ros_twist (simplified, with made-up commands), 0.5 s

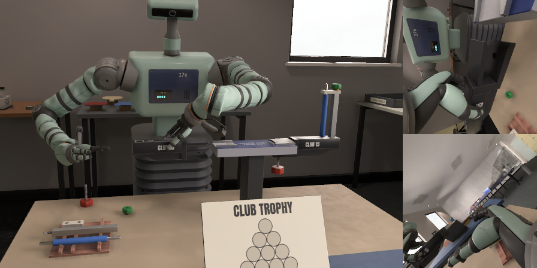R 411 -267 191, 47 87 13, 87 -48 9, 81, tips 13 -10 103, 18 89 104, 3 90 105. L 496 -65 226, 1 -66 -75, 100 1 0, 34, tips 13 -13 104, 17 -59 105, 4 -60 105. Base. Camera 1562 -181 498, -96 19 -22, 19 98 2

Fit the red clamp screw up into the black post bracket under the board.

right_twist: {linear: {x: 0.000, y: 0.001, z: 0.000}, angular: {x: 0.00, y: 0.00, z: 0.00}}
right_gripper: {position: 0.081}
right_thumb: {thumb_x: 0.000, thumb_y: 0.000, thumb_z: 0.000}
right_index: {index_x: 0.000, index_y: 0.000, index_z: 0.000}
right_middle: {middle_x: 0.000, middle_y: 0.000, middle_z: 0.000}
left_twist: {linear: {x: -0.003, y: 0.018, z: -0.009}, angular: {x: 0.00, y: 0.00, z: -0.02}}
left_gripper: {position: 0.019}
left_thumb: {thumb_x: 0.000, thumb_y: 0.000, thumb_z: 0.000}
left_index: {index_x: 0.000, index_y: 0.000, index_z: 0.000}
left_middle: {middle_x: 0.000, middle_y: 0.000, middle_z: 0.000}
cmd_vel: {linear: {x: 0.000, y: 0.000}, angular: {z: 0.000}}
